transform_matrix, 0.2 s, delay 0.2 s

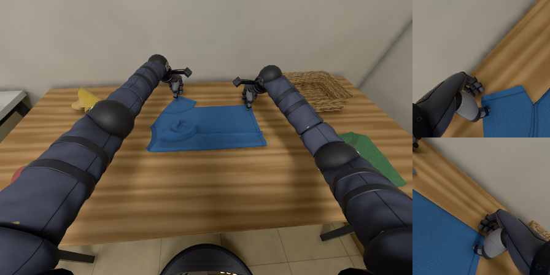R 731 -185 16, 0 1 -100, 100 7 0, 36, tips 15 22 124, 21 72 125, 4 72 126, -13 73 122, -28 75 109. L 801 134 17, 0 0 -100, -98 19 0, 35, tips 15 -22 124, 21 -72 126, 4 -72 125, -12 -73 122, -28 -75 109. Base. Head 0 50. Camera 126 0 498, 64 0 -76, 0 -100 0
right matrix: -0.072 0.997 0.003 0.731 0.997 0.072 0.007 -0.185 0.007 0.004 -1.000 0.016; gripper: 0.036; thumb: 0.015 0.022 0.124; index: 0.021 0.072 0.125; middle: 0.004 0.072 0.126; ring: -0.013 0.073 0.122; little: -0.028 0.075 0.109
left matrix: -0.189 -0.982 -0.001 0.801 -0.982 0.189 -0.004 0.134 0.004 0.000 -1.000 0.017; gripper: 0.035; thumb: 0.015 -0.022 0.124; index: 0.021 -0.072 0.126; middle: 0.004 -0.072 0.125; ring: -0.012 -0.073 0.122; little: -0.028 -0.075 0.109
base: 0.000 0.000 0.000
head: -0.001 0.871

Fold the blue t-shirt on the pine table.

right matrix: -0.072 0.997 0.001 0.731 0.997 0.072 0.006 -0.185 0.006 0.002 -1.000 0.012; gripper: 0.035; ring: -0.013 0.072 0.122; little: -0.028 0.074 0.109
left matrix: -0.189 -0.982 -0.001 0.802 -0.982 0.189 -0.003 0.134 0.004 0.000 -1.000 0.013; gripper: 0.036; index: 0.021 -0.071 0.126; ring: -0.012 -0.072 0.122; little: -0.027 -0.074 0.109
